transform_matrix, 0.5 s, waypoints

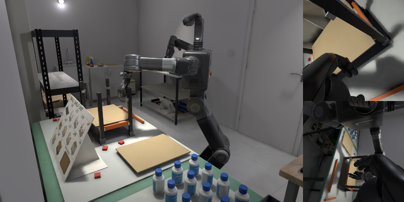R 301 -372 410, 44 42 -79, -59 80 10, 96, tips 15 -12 123, 21 106 124, 4 106 125, -13 107 121, -27 101 104. L 456 162 169, -34 -8 -94, -49 -84 24, 44, tips 15 -18 125, 24 -76 126, 7 -79 126, -10 -40 66, -21 -39 60. Base. Camera -165 1444 598, 30 -90 -30, -95 -32 0
right matrix: -0.680 -0.586 0.441 0.301 -0.421 0.804 0.420 -0.372 -0.601 0.100 -0.793 0.410; gripper: 0.096; thumb: 0.015 -0.012 0.123; index: 0.021 0.106 0.124; middle: 0.004 0.106 0.125; ring: -0.013 0.107 0.121; little: -0.027 0.101 0.104
left matrix: 0.807 -0.485 -0.337 0.456 -0.537 -0.840 -0.075 0.162 -0.247 0.242 -0.938 0.169; gripper: 0.044; thumb: 0.015 -0.018 0.125; index: 0.024 -0.076 0.126; middle: 0.007 -0.079 0.126; ring: -0.010 -0.040 0.066; little: -0.021 -0.039 0.060
base: 0.000 0.000 0.000

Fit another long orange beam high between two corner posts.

right matrix: -0.680 -0.586 0.441 0.301 -0.420 0.804 0.421 -0.373 -0.601 0.101 -0.793 0.410; little: -0.028 0.104 0.102
left matrix: 0.754 -0.607 -0.249 0.436 -0.579 -0.794 0.185 0.111 -0.310 0.005 -0.951 0.089; gripper: 0.039; thumb: 0.015 -0.019 0.125; index: 0.024 -0.073 0.126; middle: 0.006 -0.074 0.126; ring: -0.011 -0.040 0.066; little: -0.021 -0.038 0.060
